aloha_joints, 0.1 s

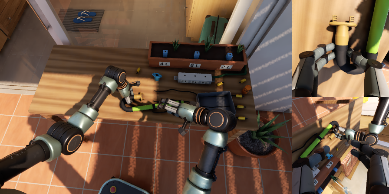R joints 24 9 95 63 -99 -71, 554 -103 222, 14 80 -59, -9 60 79, 47, tips 0 -33 145, 12 31 147, -12 31 147. L joints 39 -10 51 0 -85 36, 628 116 19, 8 -13 -99, -87 -50 0, 24, tips 0 22 146, 12 -20 147, -12 -17 147. Torso joints 818. Base. Camera 262 -170 935, 39 20 -90, 38 -92 -5
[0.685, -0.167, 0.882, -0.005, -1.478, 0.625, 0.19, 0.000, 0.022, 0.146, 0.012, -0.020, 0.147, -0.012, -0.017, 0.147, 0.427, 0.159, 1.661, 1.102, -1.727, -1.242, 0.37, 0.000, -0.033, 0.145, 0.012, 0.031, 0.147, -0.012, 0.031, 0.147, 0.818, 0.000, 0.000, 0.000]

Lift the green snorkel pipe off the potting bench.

[0.685, -0.167, 0.882, -0.004, -1.478, 0.625, 0.03, 0.000, -0.013, 0.127, 0.012, 0.007, 0.135, -0.012, 0.006, 0.135, 0.427, 0.160, 1.662, 1.102, -1.727, -1.242, 0.38, 0.000, -0.033, 0.145, 0.012, 0.032, 0.146, -0.012, 0.032, 0.146, 0.818, 0.000, 0.000, 0.000]
